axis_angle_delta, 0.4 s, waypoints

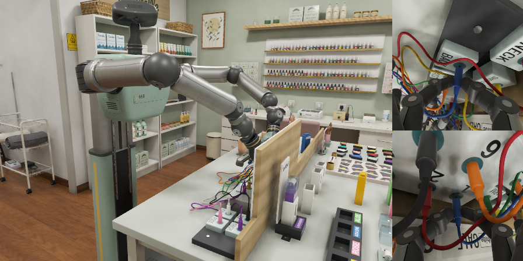R 663 85 938, 41 43 -80, -67 74 5, 7, tips 0 -14 145, 23 87 141, 0 11 146, -23 87 140. L 604 242 914, 13 -58 -80, 94 33 -8, 7, tips 0 13 144, 23 -87 140, 0 -11 146, -23 -86 141. Base. Camera 915 -890 1323, -51 83 -23, 85 53 1

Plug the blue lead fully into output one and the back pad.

right position: 0.0 0.0 1.5; rotation: 0.26 -0.89 -0.38 0.2; gripper: 1.7; thumb: 0.0 -0.4 0.0; index: 0.0 1.5 -1.1; middle: 0.0 0.6 0.0; ring: 0.0 1.5 -1.1
left position: 0.0 -0.1 1.3; rotation: -0.33 -0.94 -0.12 0.1; gripper: 1.7; thumb: 0.0 0.5 0.1; index: 0.0 -1.6 -1.1; middle: 0.0 -0.5 0.0; ring: 0.0 -1.6 -1.1
base: 0.0 0.0 0.0
